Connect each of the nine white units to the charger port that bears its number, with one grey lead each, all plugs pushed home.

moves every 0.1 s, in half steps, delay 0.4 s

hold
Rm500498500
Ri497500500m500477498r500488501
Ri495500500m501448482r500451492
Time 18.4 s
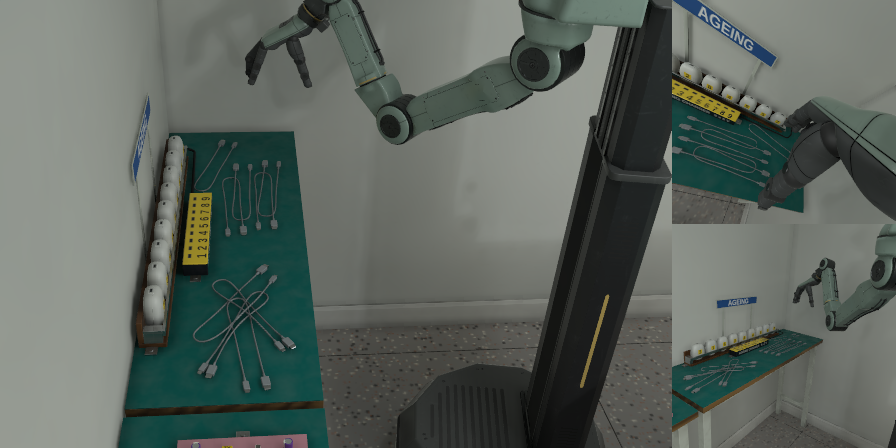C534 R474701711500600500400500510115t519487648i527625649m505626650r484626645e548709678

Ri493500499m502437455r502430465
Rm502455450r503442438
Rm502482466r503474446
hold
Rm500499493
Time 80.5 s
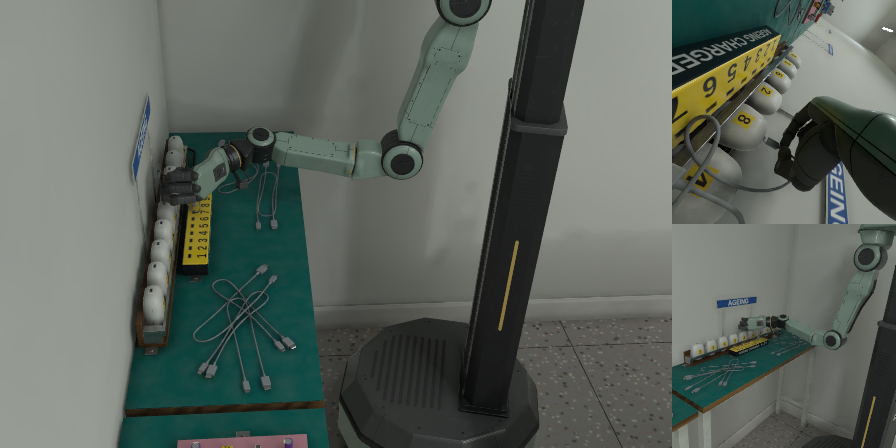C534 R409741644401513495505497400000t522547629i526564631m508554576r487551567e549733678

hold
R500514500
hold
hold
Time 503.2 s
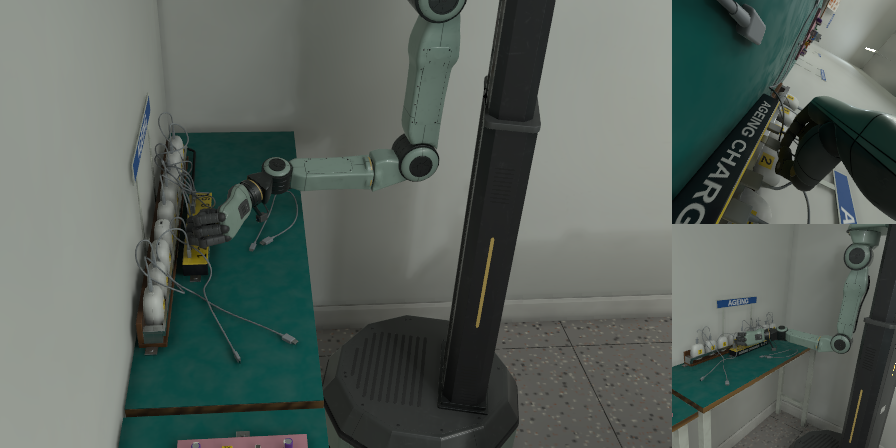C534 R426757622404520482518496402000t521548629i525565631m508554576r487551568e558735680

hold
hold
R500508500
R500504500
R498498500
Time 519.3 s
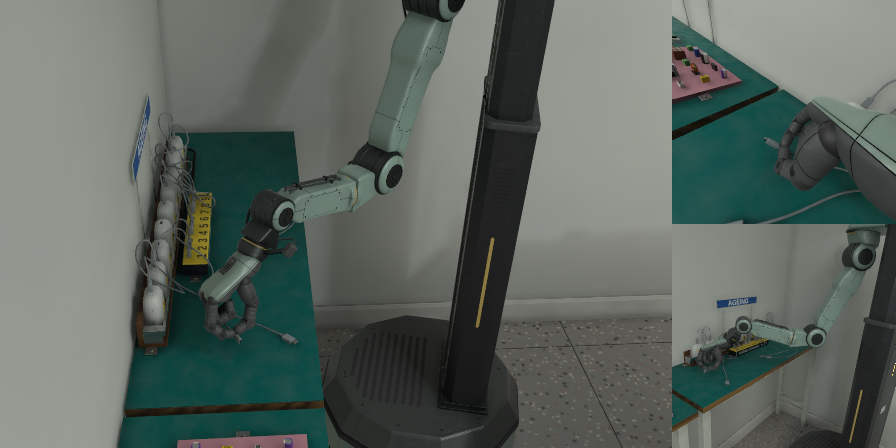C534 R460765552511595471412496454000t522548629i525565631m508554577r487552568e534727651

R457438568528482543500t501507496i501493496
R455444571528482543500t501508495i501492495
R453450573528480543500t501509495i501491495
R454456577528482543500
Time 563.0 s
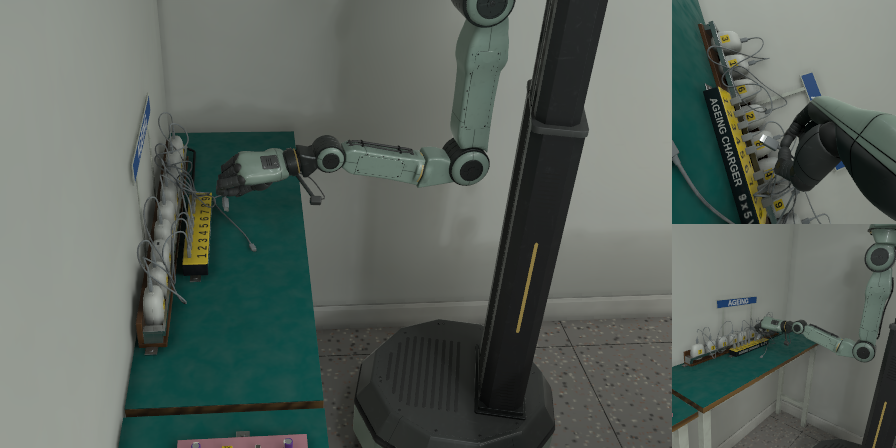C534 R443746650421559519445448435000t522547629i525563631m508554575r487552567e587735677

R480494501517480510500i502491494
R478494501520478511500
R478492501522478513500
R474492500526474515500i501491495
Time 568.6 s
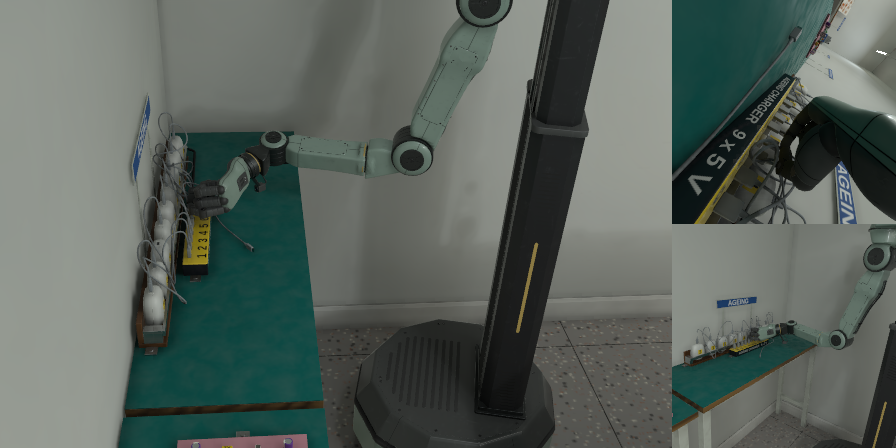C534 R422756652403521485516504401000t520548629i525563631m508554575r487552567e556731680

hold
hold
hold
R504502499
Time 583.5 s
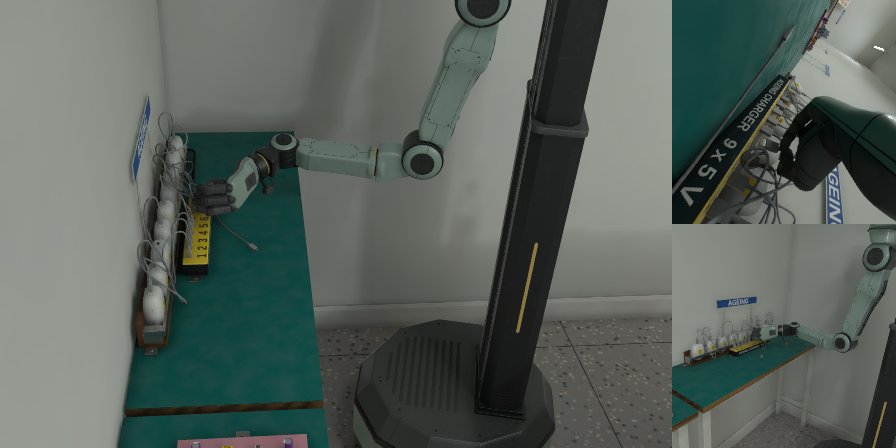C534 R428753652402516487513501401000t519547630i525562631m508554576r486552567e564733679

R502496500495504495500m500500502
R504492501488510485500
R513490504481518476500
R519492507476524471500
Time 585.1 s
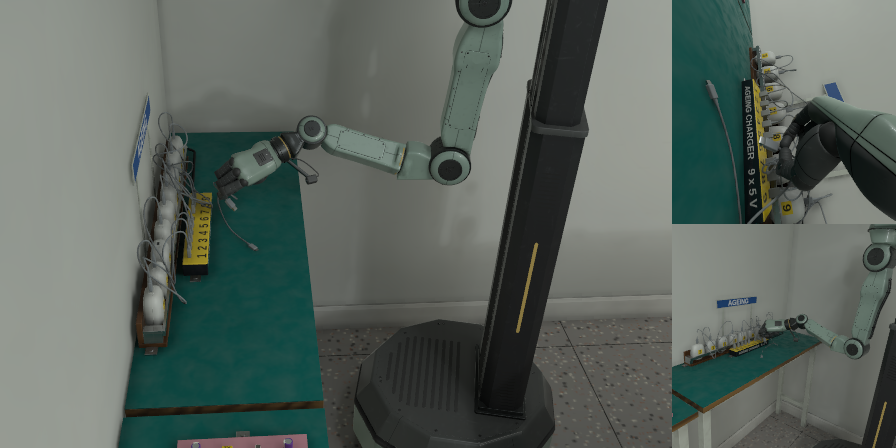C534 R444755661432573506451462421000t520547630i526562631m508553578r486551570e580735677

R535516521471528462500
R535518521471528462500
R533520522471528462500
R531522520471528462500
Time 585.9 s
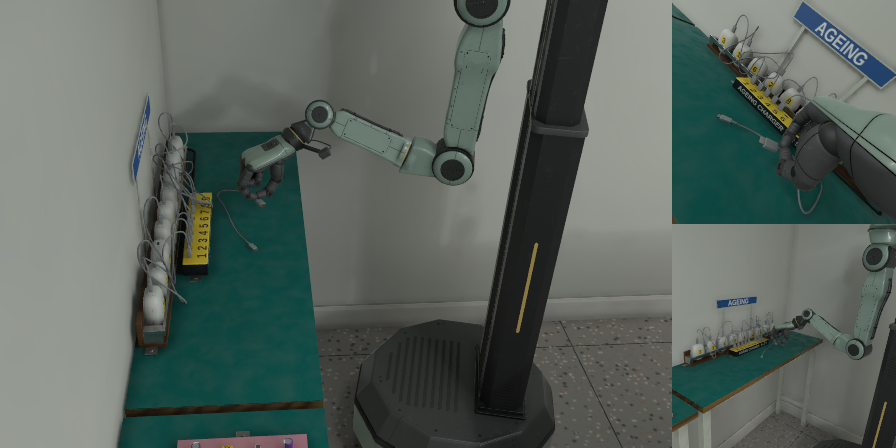C534 R463763669483597483408479469000t520547630i526562631m508553579r486551571e580735678

R503522495495508491500
R501526490r500500499
R502526488500500500500
R503524490
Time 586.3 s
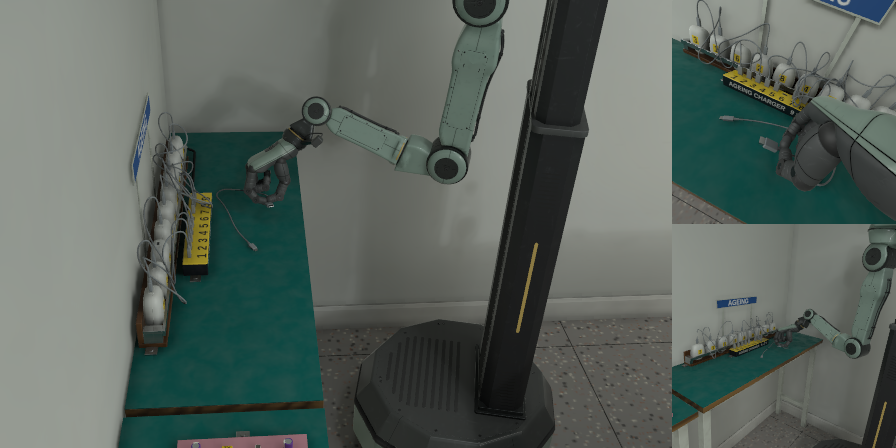C534 R468768672502594466401498488000t520547630i526562631m508553580r486551571e577735679

R501516494
R499508496
R500502498t503503498i500499498m500499502r501499502
Rt502497499i499506499m500499506r501499506
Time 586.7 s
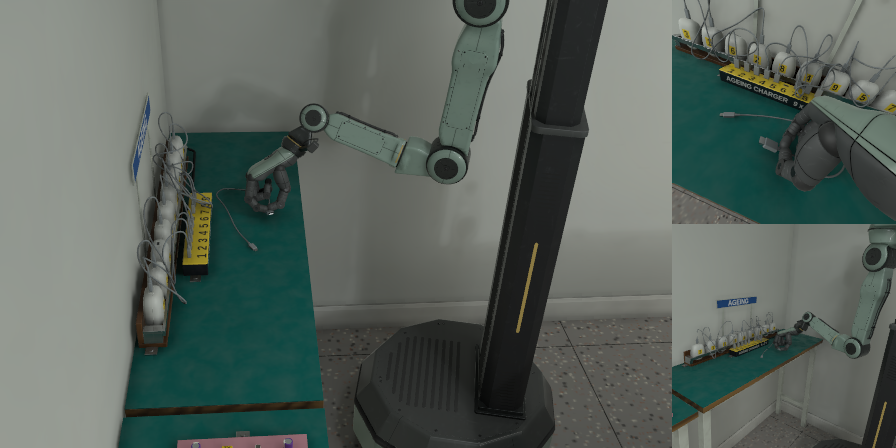C534 R468774669503593464400500491000t520547630i526562631m508553579r486551570e579735678

R500500500t502493499i498511499m500499509r500499507
Rt501492499i498510500m499500507r500499507
Rt500495500m499500503
Rm500500502
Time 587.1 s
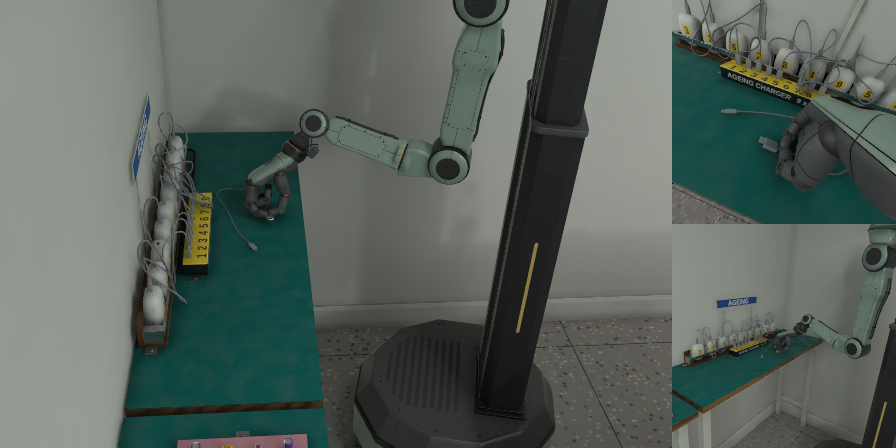C534 R468775669503593464400500491000t521547630i526563631m508553580r487550571e579735678

R500500500r500500501
R500498502
R499488506
R499476510
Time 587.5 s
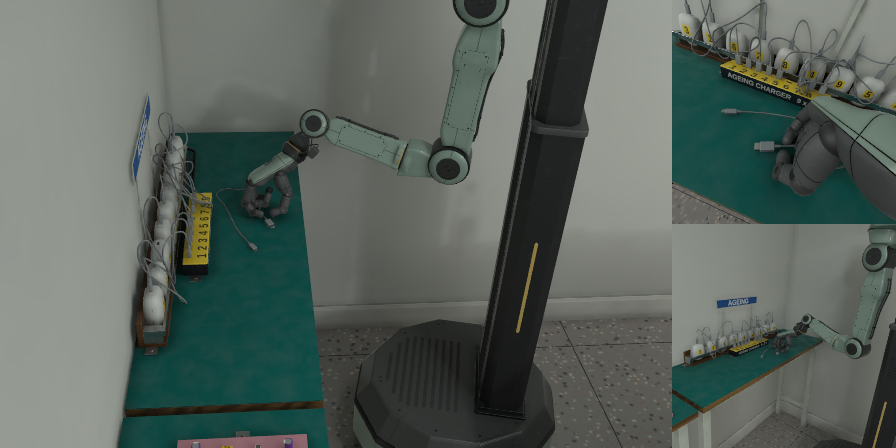C534 R468775669503593464400500491003t522540629i524573630m508552588r487549579e579735678

R499474510
R499476510
R499484506
R500492502
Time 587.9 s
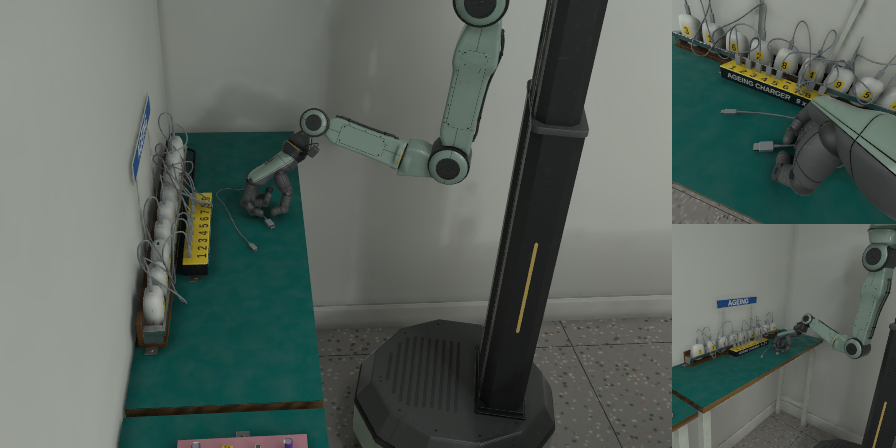C534 R468773670503593465400500491004t522539629i524574630m508552590r487549580e579735678

R498496502
hold
hold
hold
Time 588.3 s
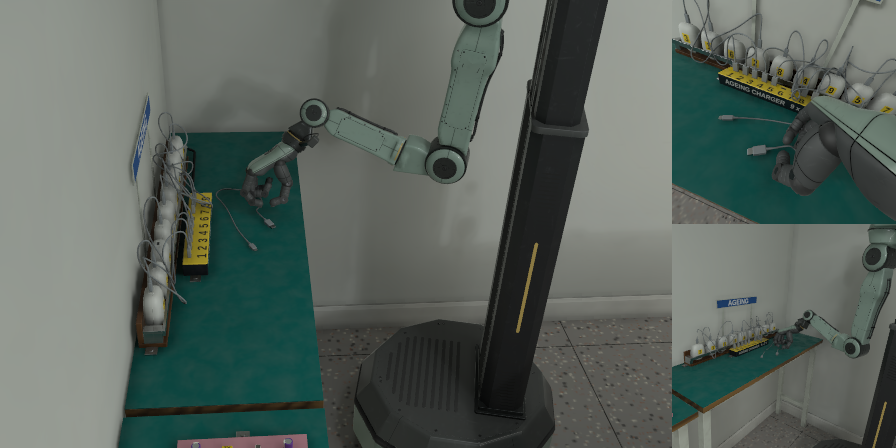C534 R468769672503593464400500491004t522539629i524574630m508552590r487549580e578735679

hold
R498486498500492500500
R496476499498482500500
R490474499498470498500
R485478496497460496500
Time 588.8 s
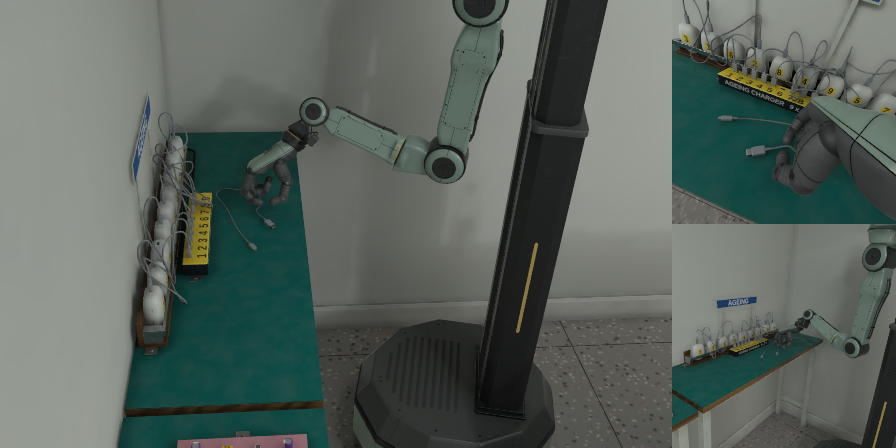C534 R468769672503593464400500491004t522539629i524574630m508552590r487549580e577735679

R483486494496456499500
R483496492496454499500
R486508490498454498500
R490518487498458498500
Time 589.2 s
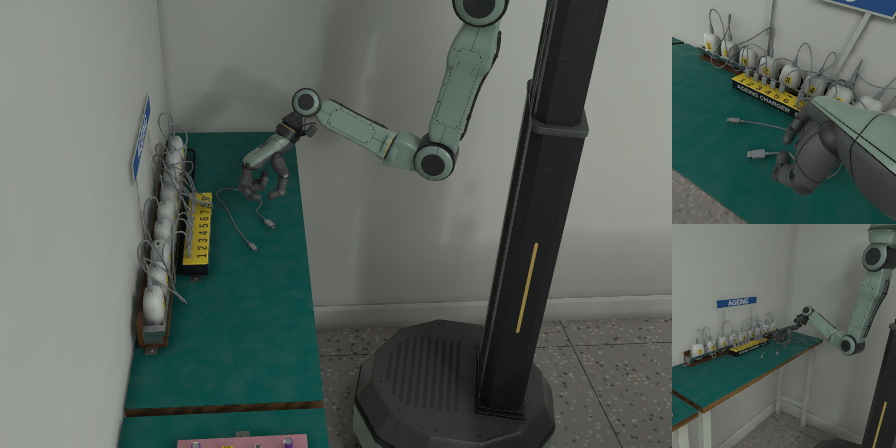C534 R466763671512593465405500469004t522539629i524574630m508552590r487549580e567734682

R498522486498470498500
R503522490498482498500
R503516494498492500500
R502508498500496500500
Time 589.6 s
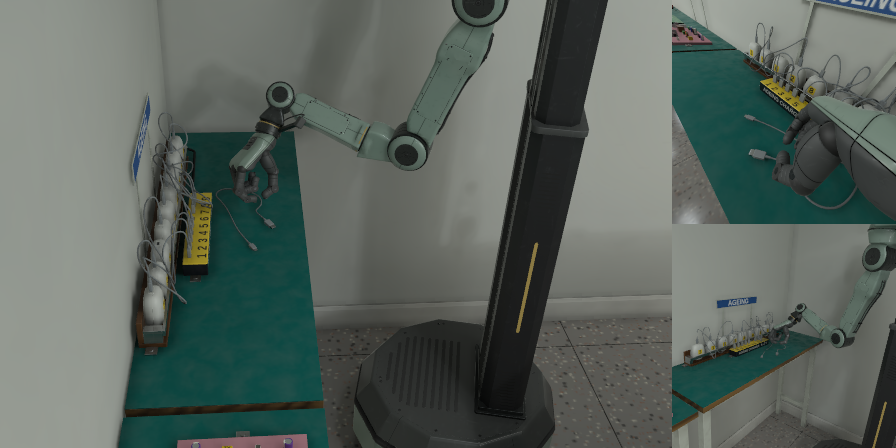C534 R464766669525592470423500436004t522539629i524574630m508552590r487549580e552730686

hold
hold
R500500500
hold
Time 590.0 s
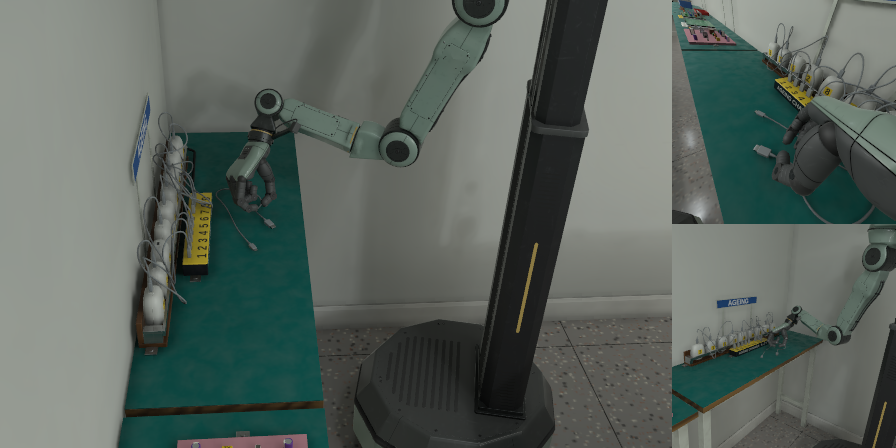C534 R465769668528591471427500431004t522539629i524574630m508552590r487549580e550729686

hold
R504504497502506502500
R505508493505512503500
R507514493505514505500
R507520495505512505500
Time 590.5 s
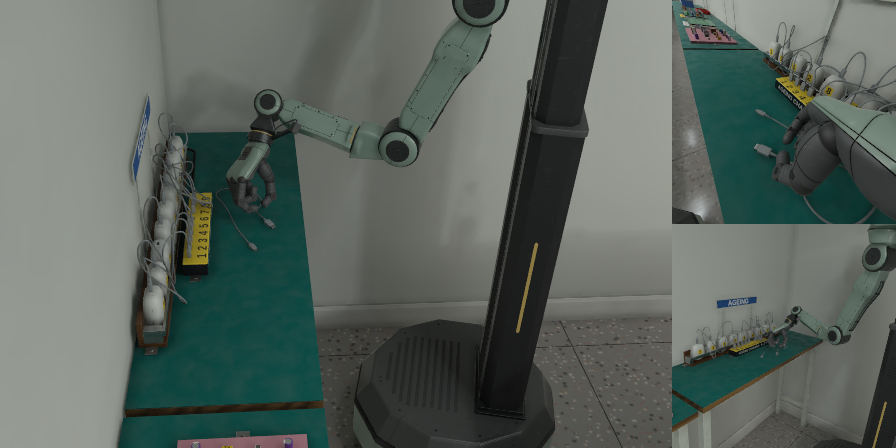C534 R464769668528592471427500432004t522539629i524574630m508552590r487549580e550729686

R507524495502508502500
R505524495
R503520495500500500500
R502512498
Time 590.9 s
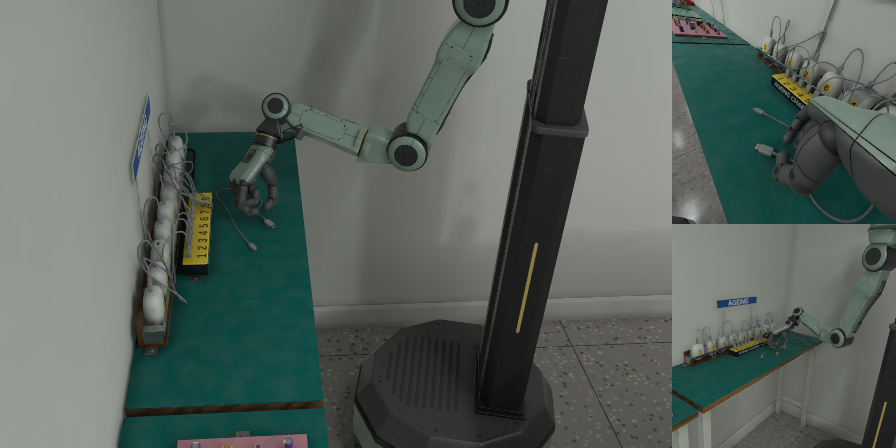C534 R466772666522593472421500439004t522539629i524574630m508552590r487549580e556731684

hold
R500502500
Rt500502500i500498500
Rt500505500i500495500
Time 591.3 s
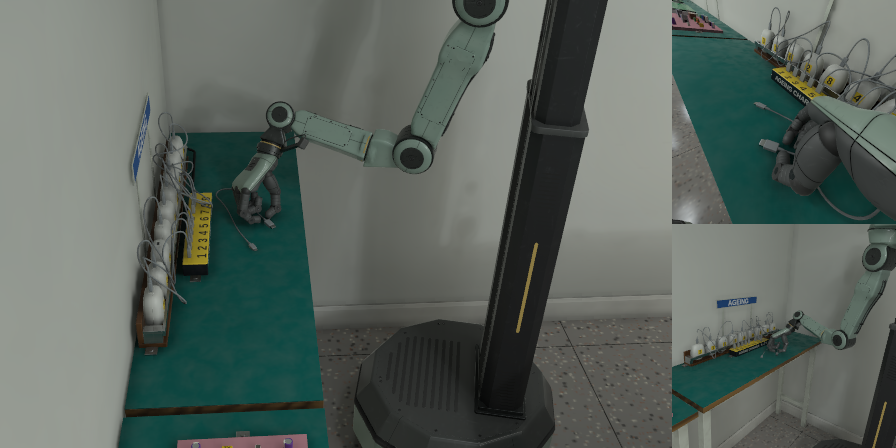C534 R466776665522593471420500439004t522539629i524574630m508552590r487549580e558732683

hold
Ri501495500
Rt500503500i501495500
Rt500503500i501495500
Rt500503500i500496500
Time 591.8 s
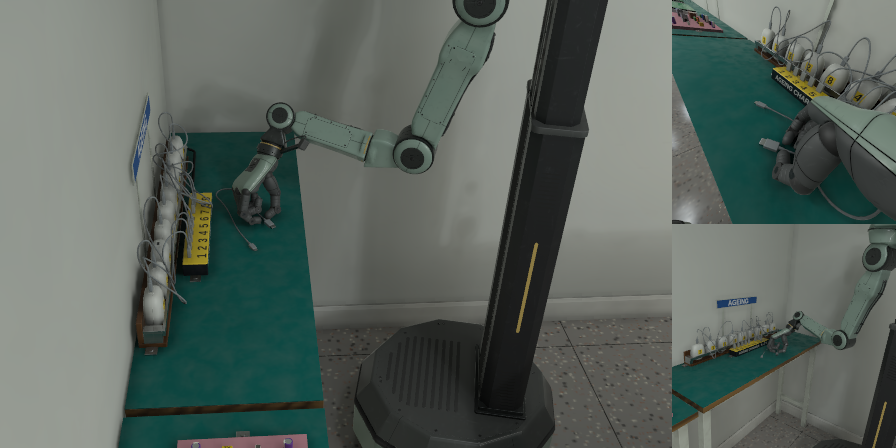C534 R466776665522593472420500440000t522543629i524570631m508552590r487549580e558732683

Rt500504500i500496500
Rt500500499i500499499
Rt501502498i501497498m500500498r500500498
R500500500t501503497i501496497m500500496r500500496
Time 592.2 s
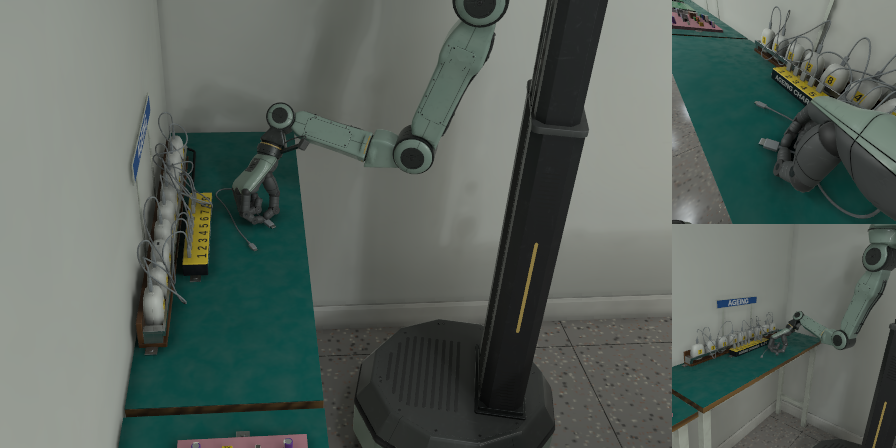C534 R466776665522593472420500440000t522546629i525564631m508552590r487549580e558732683

R500494500t501505498i501495498
R498490502t500504498i500496498m500500496r500500496
R497484505m500500496r500500497
R495480507m500500496r500500497
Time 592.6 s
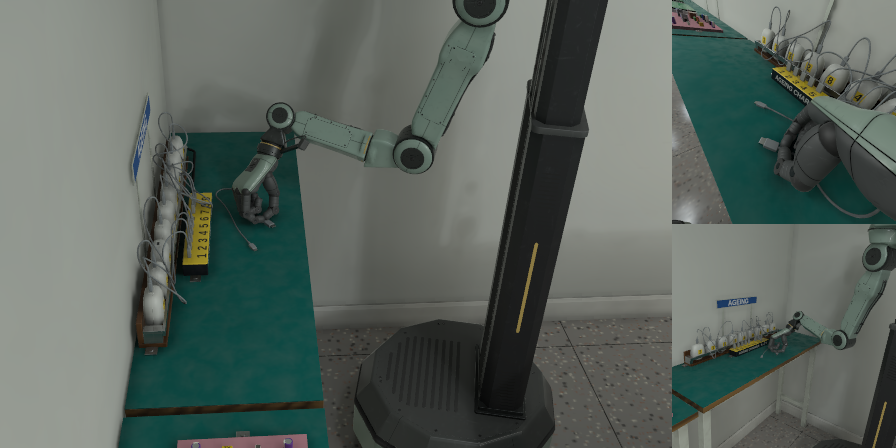C534 R466776665522593472420500439000t523546628i525564631m508552587r487549578e558732683

R495478507i501496498m500500496r500501497
R495480507
R497486505m500500497r500501497
R498492502
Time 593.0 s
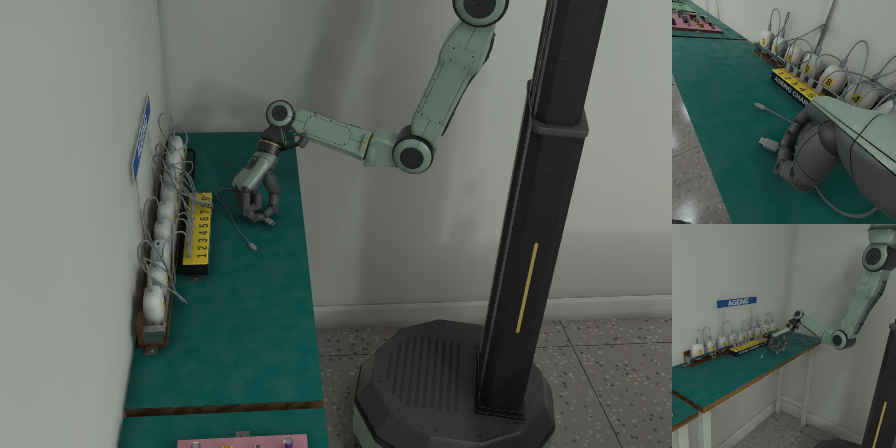C534 R466774666522593472420500440000t522546628i525564631m508552583r487549574e557731684

Rm500501498r500501498
R500498500
hold
hold
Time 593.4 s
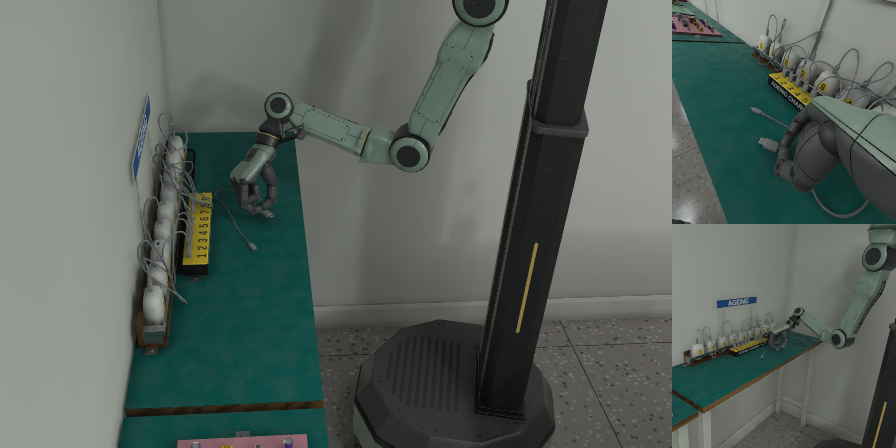C534 R465770667522593472420500440000t522546628i525564631m508552579r487550570e556731684

R498488498503496510500
R495476495507492521500
R492466487512486533500
R485458482518482542500
R477456479521480548500
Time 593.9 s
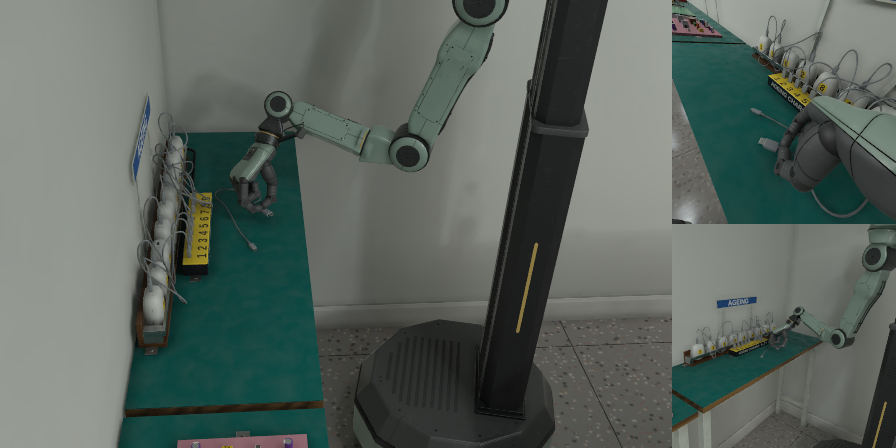C534 R465769667521594472421500439000t522546628i525564631m508553578r487551569e557731684

R474460475519480548500m500501499r500501499
R472462475519480548500t501505498i501495497
R470466476519480548500t501506497i501494496
R470468476519480548500t501507497i501493496m500500499
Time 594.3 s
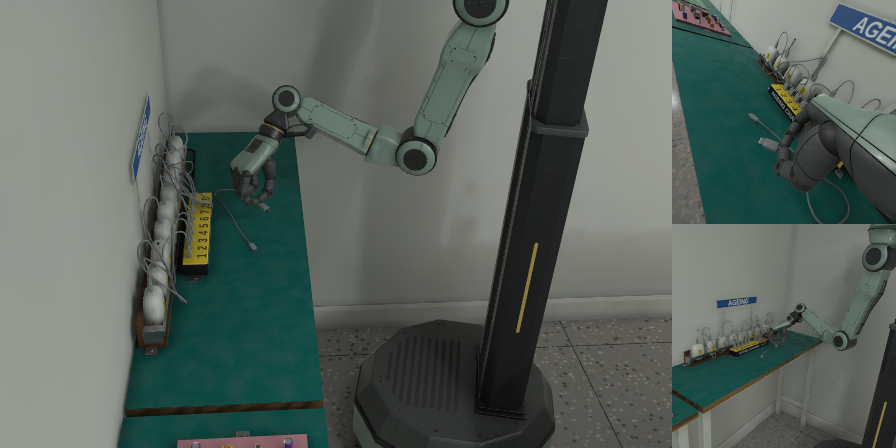C534 R460760664492599486433484428000t522546628i525564631m508553578r487551569e562733681

R470470476519480548500t501508496i501492495
R468472474519480548500t501509496
R466474474519480550500
R468478476519480550500i502491495
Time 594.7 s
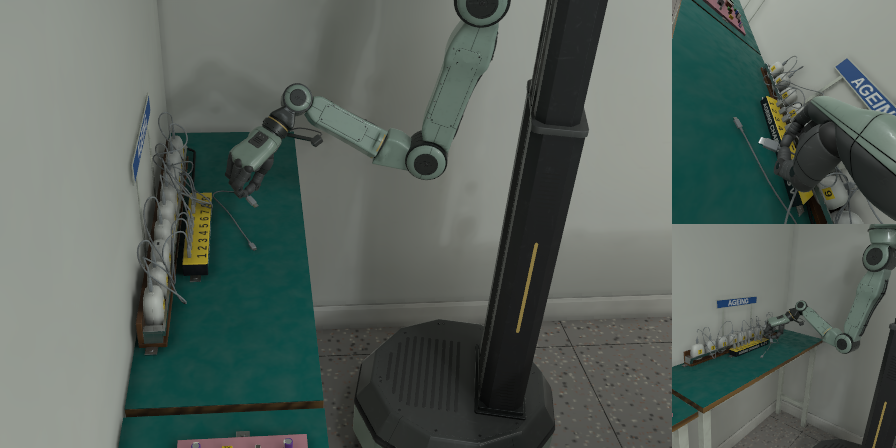C534 R453752660462592496450475417000t522546628i525564631m508554577r487552568e567734679

R469482478519480548500
R467484480519480548500
R467488480516480546500
R470492484516482544500
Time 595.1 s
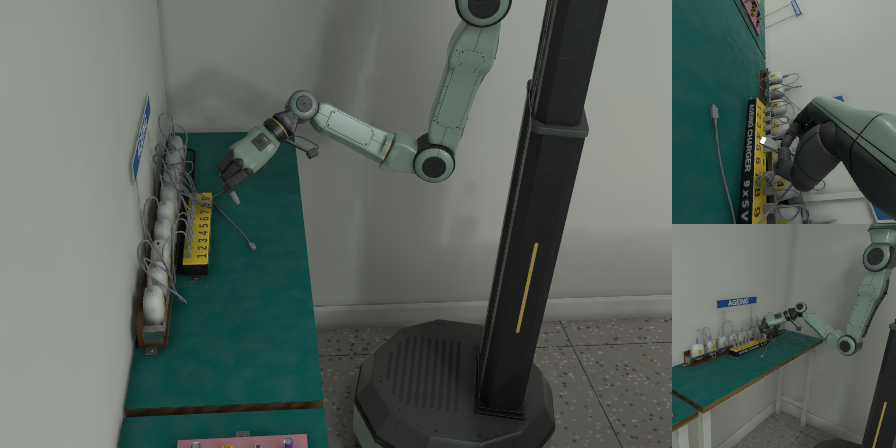C534 R444745654431572500474475407000t522547629i525564631m508554576r487552568e571734678

R472496488516484540500
R481500493512486531500t501508496i501492495
R490504497509492519500t501505497i501494496r500500499
R496504499505496509500t500504498i500496497
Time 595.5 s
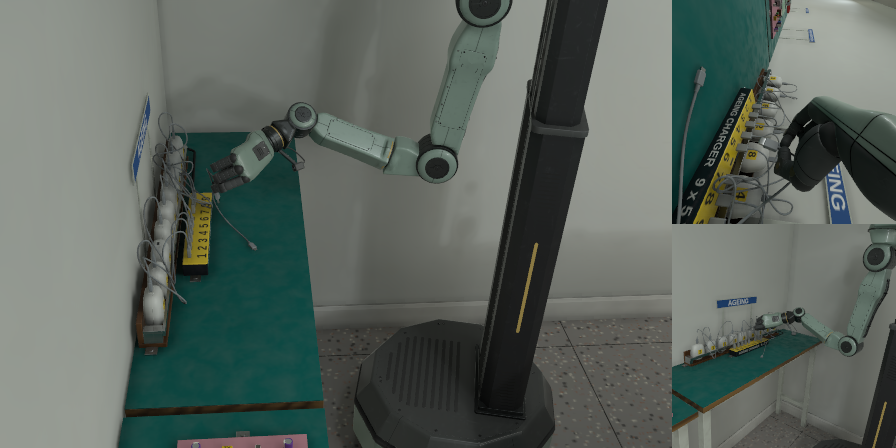C534 R436741650410544496496482402000t522547629i526564631m508554576r487552568e570734678

R498502498503498504500
R498500498500498502500m500500501r500500501
Rt501504498
R500500500
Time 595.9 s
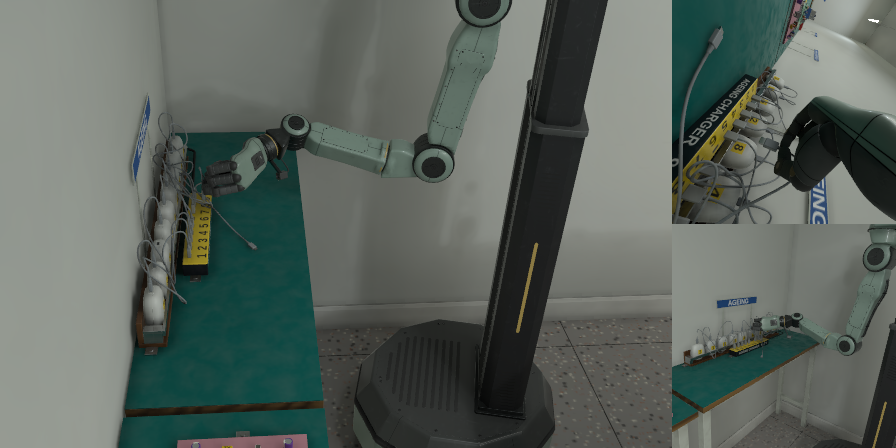C534 R432740648404525491507491401000t522547629i525564631m508554576r487552567e569734678

hold
hold
hold
hold
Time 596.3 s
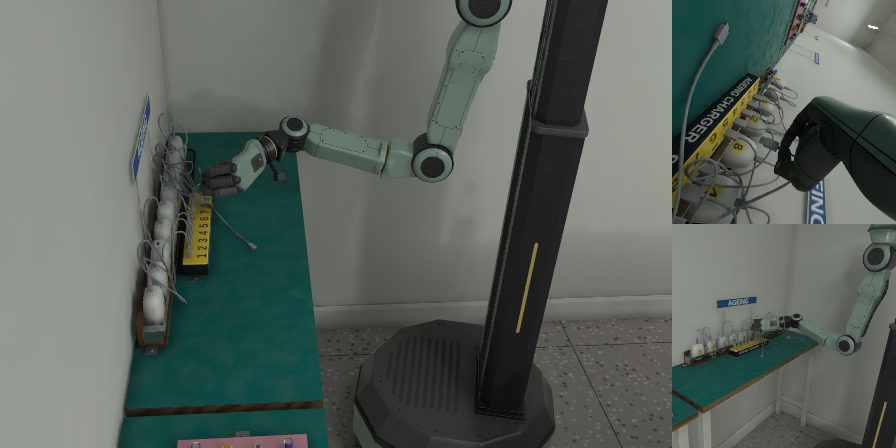C534 R432740648403524490508491401000t522547629i525564631m508554577r487552568e568734678

R497512505505498503500
R495522511507498505500
R492532515506498503500
R489536520506498503500
R487540520505498503500
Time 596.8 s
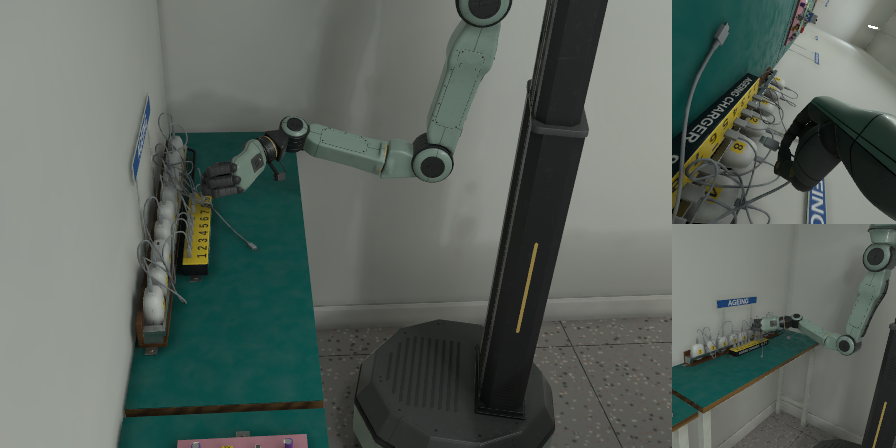C534 R431741648403523490509493401000t522547629i525564631m508554577r487552568e568734678

R490540515502498502500
R493534511
R497526506
R494514501
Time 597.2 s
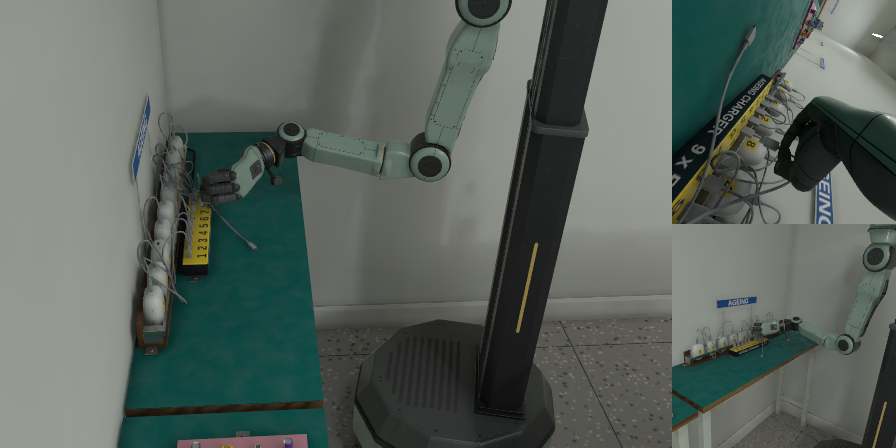C534 R429748651403521489510497401000t522547629i525564631m508554577r487552568e565734679

R490506499
R484502498
R482500498
R488500498
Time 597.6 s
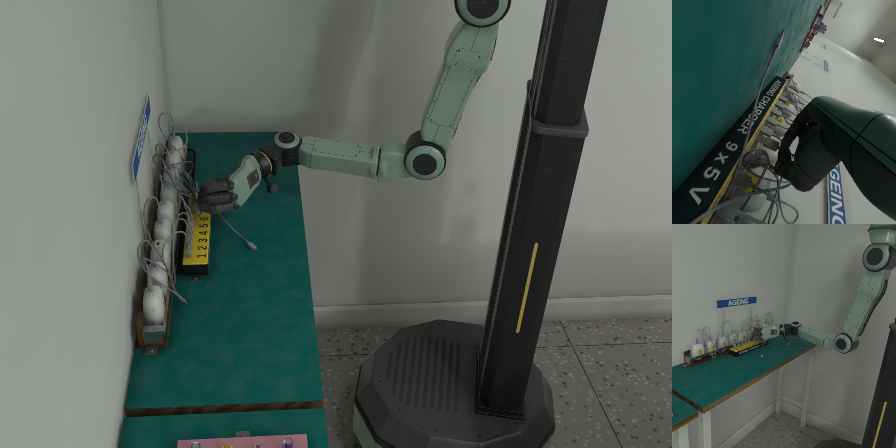C534 R428755653403521489511498401000t522547629i525564631m508554577r487552568e564733679

R496500499
R498500500
R500502500
R500508500
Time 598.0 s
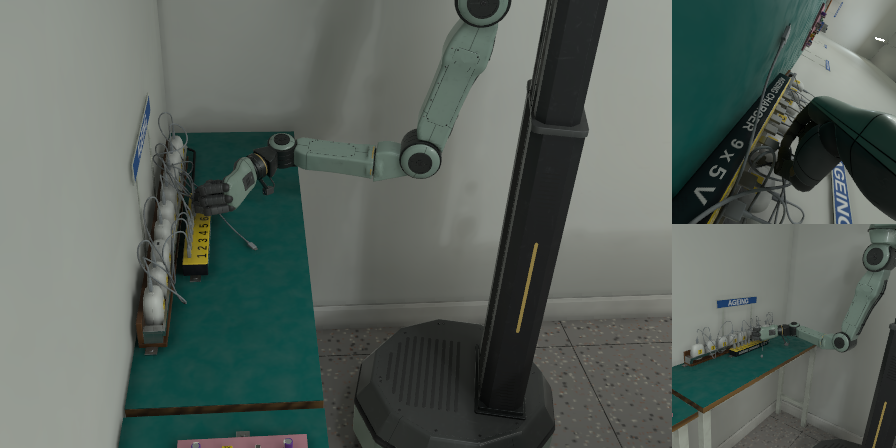C534 R424755653403521489511498401000t522547629i525564631m508554577r487552568e560732680

R500512500
R500512500
R502514500t501505497i501495497
Rt501506497i501494497m500500499
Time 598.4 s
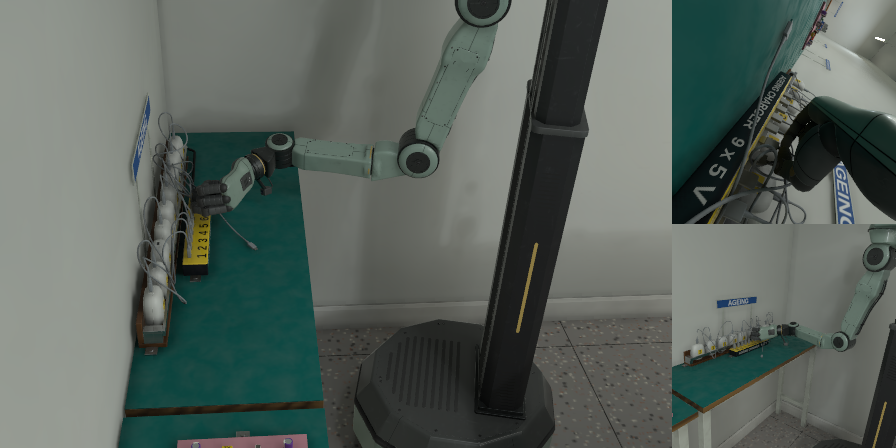C534 R424756653403521489511498401000t522547629i525564631m508554577r487552568e560732680

R500512500i501493496
Rt502507496i502492496r500500499
Rt502508496i502491495
hold
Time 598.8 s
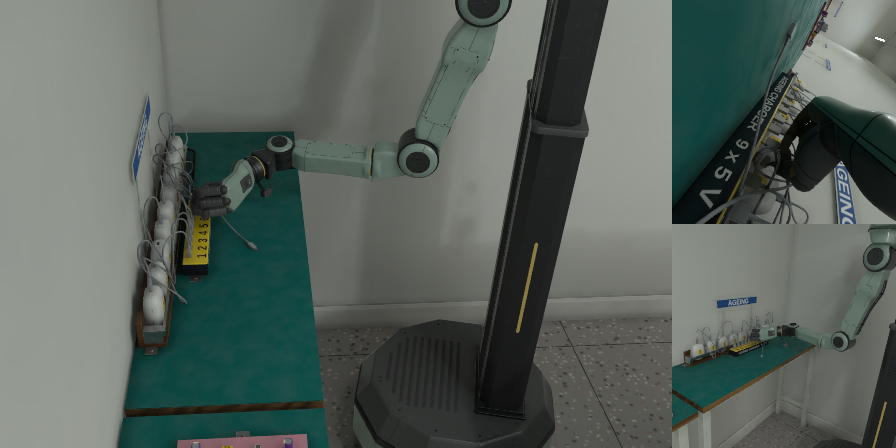C534 R424757653403520489511498401000t522547629i525564631m508554577r487552568e560732680

hold
R500518502t502511494i502489493
R500524500t503516491i503484490m500500501r500500501
R500528500t503517490i503482489
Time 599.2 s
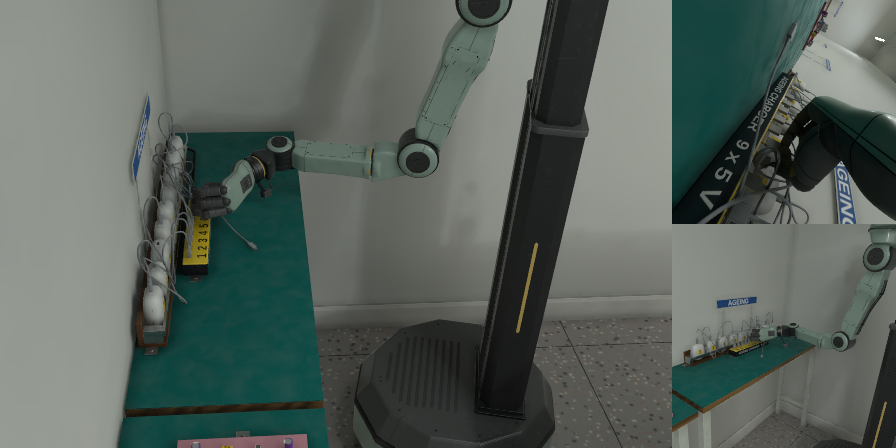C534 R424757653403520489511498401000t522547629i525564631m508554576r487552567e560732680

R500532502i502482488
R500532502t504516491i504483489m500500499
R498532502t503513493i503485491m499500500
R498526500t503510494i503487492m500500501r500499501
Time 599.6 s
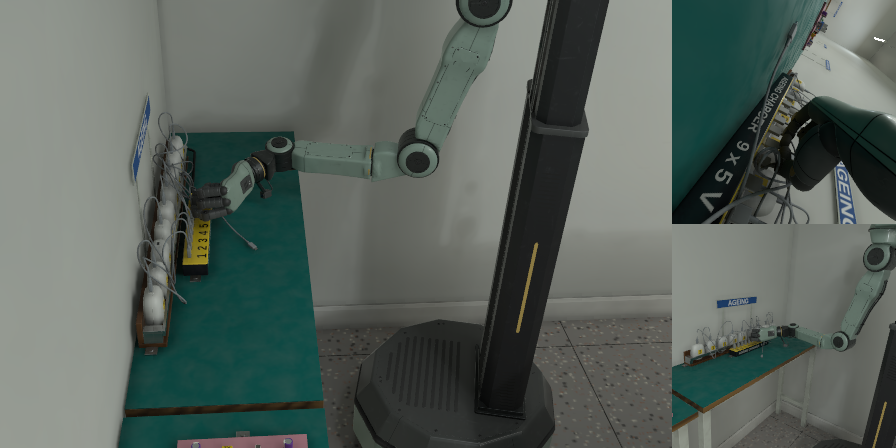C534 R424758652403520489511497401000t521548628i526565631m508554576r487552568e559732680

R498528500t503508496i502490494m500499503r500499502
Rt502505497i501493496m500499504r500499503
Rt502503498i501494497m500499504r500499504
Rt502503499m500500504r500499504
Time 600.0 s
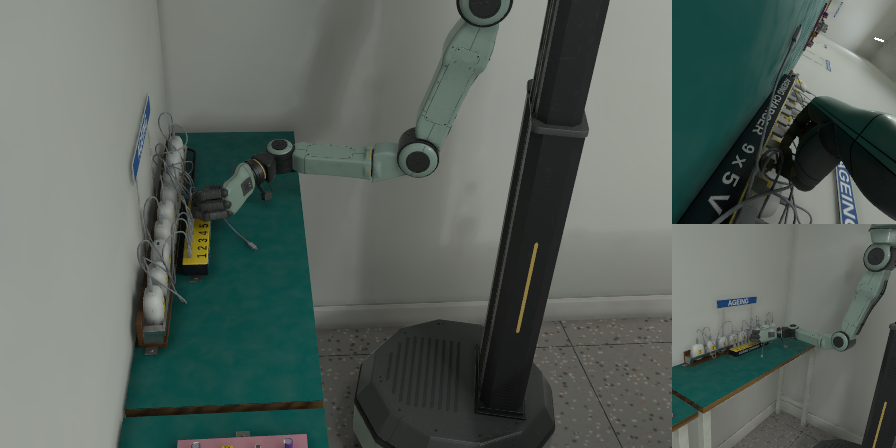C534 R424759653403520489511497401000t521548628i525565632m508554577r487551568e559732680

Rm500500504
R498526500t502504498
R498518500i501493497m500500501
R498510500t502505498
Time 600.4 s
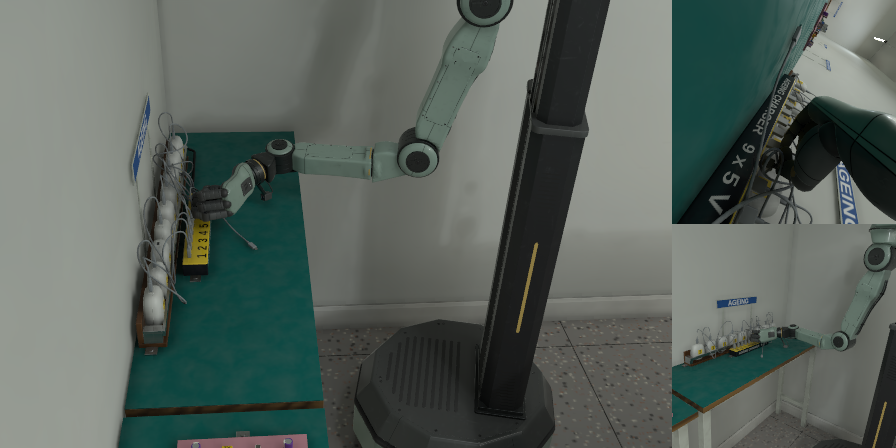C534 R424759653403520489511497401000t521548628i525565631m508553581r487550572e559732680

R498504500502500500500t502502498i501496497m500500501r500499502
R498500500t501501500i500499499m500500503r500499504
Rt501496500i499505499r500499505
R500498500t501492501i499509500m500500503
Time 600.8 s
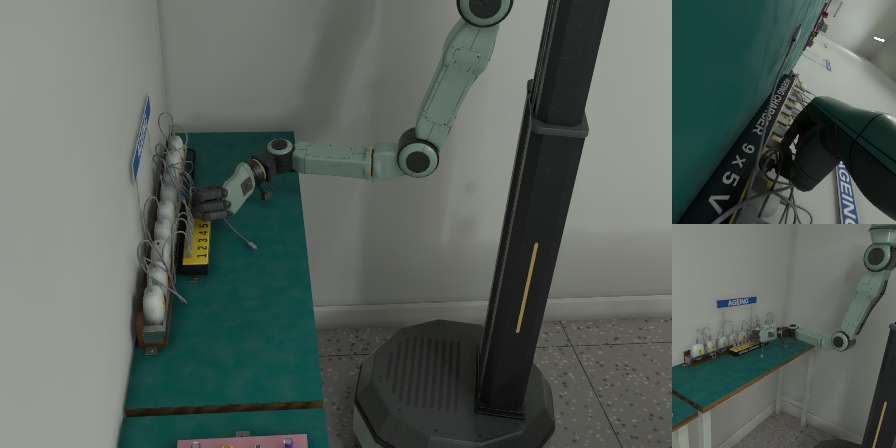C534 R424759653403521489511497401000t521548628i525565631m508553584r487550574e559732680

Rt501490501i499510500m500500503
Rt500492500i499505500
Rt500494500
R498500502
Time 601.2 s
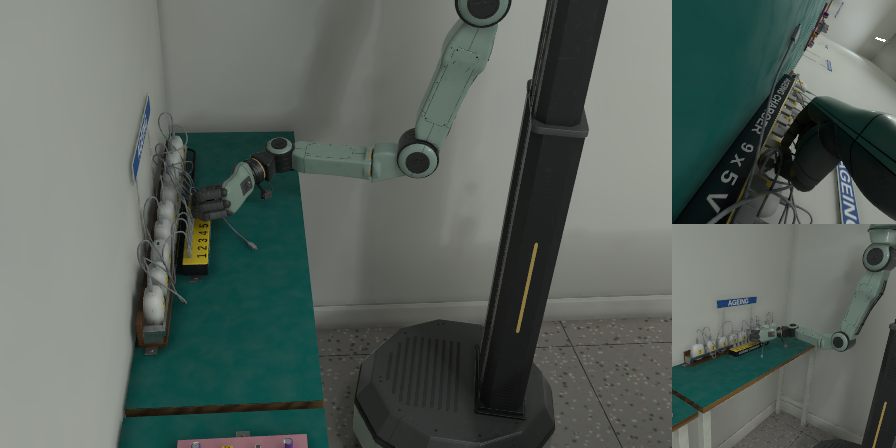C534 R424759653403521489511498401000t522546628i525567630m508552587r487548579e560732680

Rt500497501i500499500
Rt500498502
hold
R506498501
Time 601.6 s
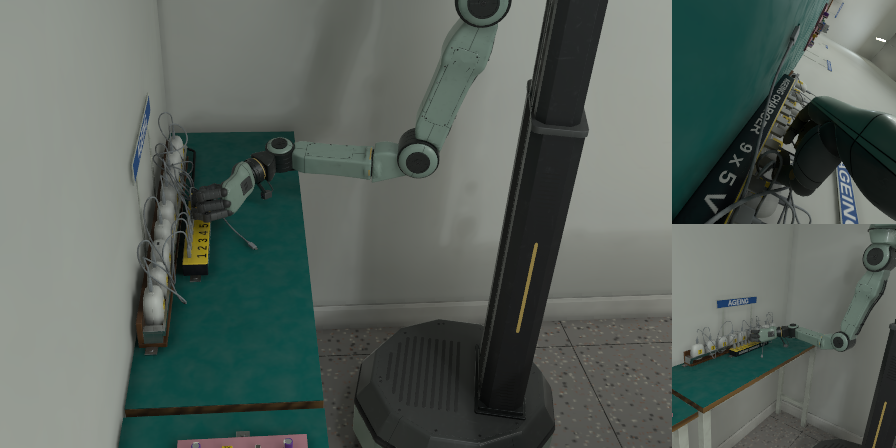C534 R424758653403521489511498401006t522538628i524574630m508552589r487548579e560732680

R519492504
R533486502500500498500t500499501
R544484498497502494500t500502500
R546486496494508485500t500503499
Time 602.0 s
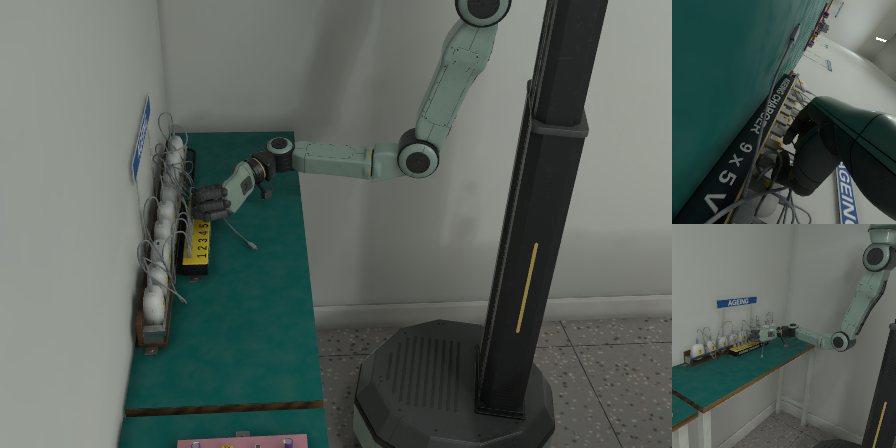C534 R425758653403521489511498401006t522537629i524573630m508552589r487548579e561732680

R540488495490512473500
R531492494487514465500
R527496492485514464500
R525498491485514462500
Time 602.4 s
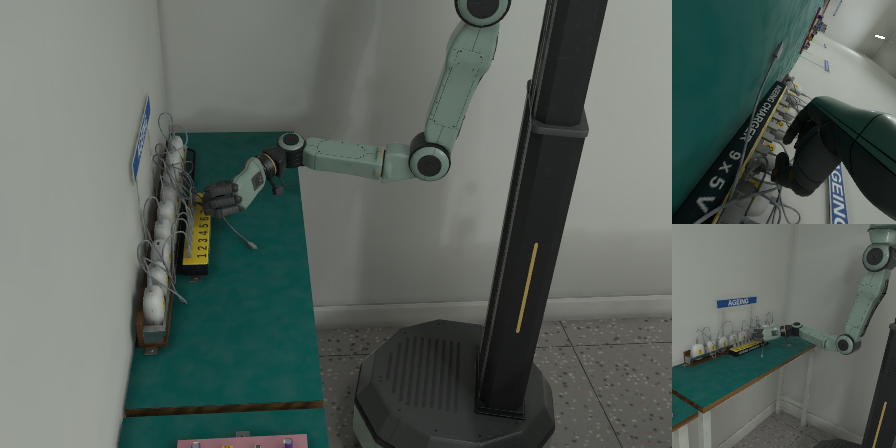C534 R434755653404527491508495400006t522538629i524573630m508552589r487548579e570734679

R521498491484516460500
R519500491484518456500
R519502491484518454500
R517504492484518454500
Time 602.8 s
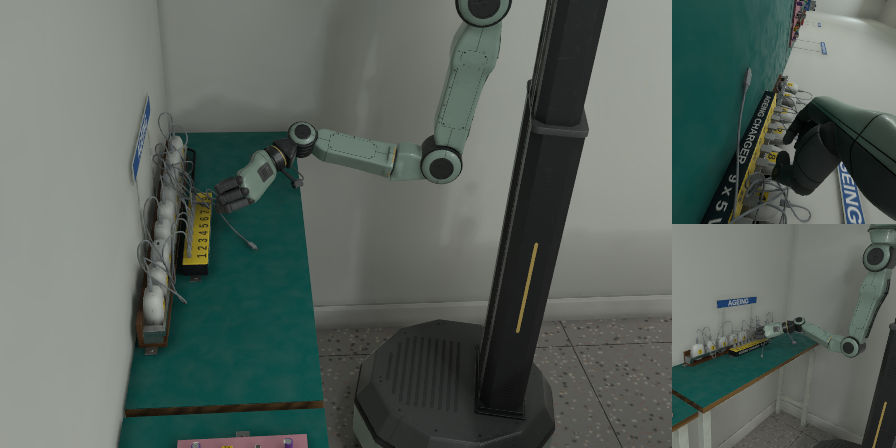C534 R441755651414552497494485401004t522539629i524573630m508552589r487548579e574735678

R515508490483520452500
R513508490481520452500
R513510490481518452500
R513512492481518452500
